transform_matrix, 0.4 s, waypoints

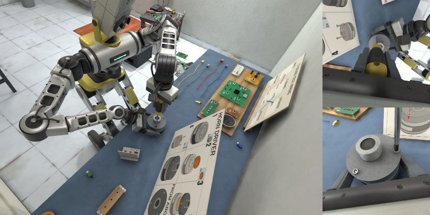R 439 -52 805, 56 66 -50, 76 -65 -1, 92. L 465 -80 990, 0 -1 -100, -99 -12 0, 33. Base. Camera 749 -440 1538, -39 51 -77, 71 69 10
right matrix: 0.329 0.760 0.560 0.439 0.378 -0.649 0.660 -0.052 0.865 -0.006 -0.501 0.805; gripper: 0.092
left matrix: 0.119 -0.993 -0.003 0.465 -0.993 -0.119 -0.007 -0.080 0.007 0.004 -1.000 0.990; gripper: 0.033
base: 0.000 0.000 0.000

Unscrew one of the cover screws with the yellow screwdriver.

right matrix: 0.329 0.760 0.560 0.440 0.378 -0.649 0.660 -0.052 0.865 -0.006 -0.501 0.804; gripper: 0.088
left matrix: 0.203 -0.979 -0.004 0.465 -0.979 -0.203 -0.001 -0.080 0.000 0.004 -1.000 0.991; gripper: 0.018
